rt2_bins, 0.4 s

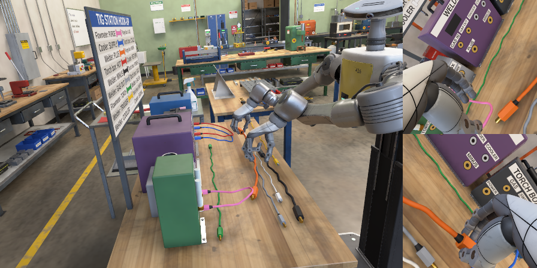R 542 -311 100, 3 -20 -98, 98 20 -1, 20, tips 16 32 134, 26 68 135, 7 69 135, -11 47 60. L 559 175 171, 10 18 -98, -88 47 0, 38, tips 14 -23 134, 26 -77 135, 7 -78 136, -11 -43 71. Base. Camera 775 1116 650, -1 -93 -36, -99 5 -9

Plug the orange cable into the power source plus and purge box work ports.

0 141 90 125 128 129 108 243 128 128 128 128 128 128 128 128 128 128 128 128 135 98 132 128 127 177 160 128 128 128 128 128 128 128 128 128 128 128 128 128 128 128
